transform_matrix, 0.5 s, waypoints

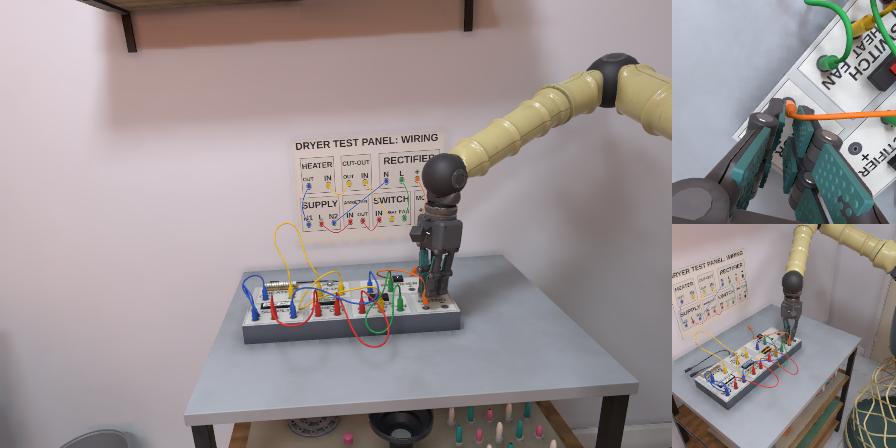R 609 -125 92, 4 10 -99, 94 -35 0, 10. Camera 176 597 499, 66 -68 -30, -73 -68 -6
matrix: 0.351 0.936 0.039 0.609 0.930 -0.353 0.101 -0.125 0.108 0.001 -0.994 0.092; gripper: 0.010

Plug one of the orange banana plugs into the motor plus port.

matrix: 0.352 0.935 -0.034 0.610 0.931 -0.354 -0.093 -0.124 -0.099 0.001 -0.995 0.089; gripper: 0.005
